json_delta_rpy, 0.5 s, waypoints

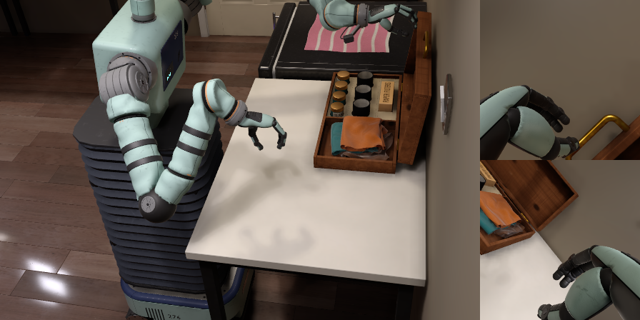R 421 -249 192, 18 3 -98, 97 14 18, 35, tips 12 16 104, 18 63 105, 3 63 105. L 745 124 321, 79 -1 -62, -62 1 -79, 18, tips 13 -24 105, 18 -55 105, 3 -55 105. Base. Camera 692 -1387 1087, -23 75 -62, 97 22 -10

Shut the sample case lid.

{"right": {"thumb": {"thumb_x": 0.1, "thumb_y": -0.3, "thumb_z": 0.0}, "index": {"index_x": -0.1, "index_y": -0.7, "index_z": 0.0}, "middle": {"middle_x": 0.1, "middle_y": -0.7, "middle_z": -0.1}}, "left": {"position": {"x": 45.4, "y": -5.3, "z": -28.5}, "rotation": {"roll": 0.1, "pitch": 0.2, "yaw": -0.8}, "grip": 0.24, "thumb": {"thumb_x": -0.2, "thumb_y": 0.2, "thumb_z": 0.0}, "index": {"index_x": 0.0, "index_y": 0.1, "index_z": 0.0}}, "base": {"forward": 0.1, "left": 0.1, "turn_left": 0.0}}
